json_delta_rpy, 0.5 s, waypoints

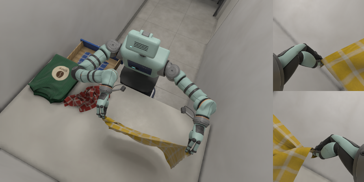R 617 -27 1164, 62 27 -74, 78 -10 62, 0, tips 14 35 104, 18 43 106, 4 39 105. L 628 376 1259, 72 2 -69, -69 -1 -72, 0, tips 12 -36 104, 18 -39 104, 3 -38 105. Base. Camera 787 141 1898, -45 -9 -89, -38 92 10

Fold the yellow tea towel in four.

{"right": {"position": {"x": 5.6, "y": 41.7, "z": -26.9}, "rotation": {"roll": 17.4, "pitch": 5.9, "yaw": 4.9}, "thumb": {"thumb_x": 4.1, "thumb_y": 36.9, "thumb_z": -23.9}, "index": {"index_x": -4.4, "index_y": -27.5, "index_z": -16.5}, "middle": {"middle_x": 0.9, "middle_y": -12.0, "middle_z": -8.1}}, "left": {"position": {"x": 3.0, "y": -3.0, "z": 66.8}, "rotation": {"roll": 0.0, "pitch": -1.2, "yaw": 3.9}, "thumb": {"thumb_x": 7.1, "thumb_y": -35.3, "thumb_z": -22.5}, "index": {"index_x": -4.3, "index_y": 24.3, "index_z": -15.1}, "middle": {"middle_x": 1.9, "middle_y": 11.6, "middle_z": -7.3}}, "base": {"forward": 0.8, "left": -0.1, "turn_left": 0.0}}
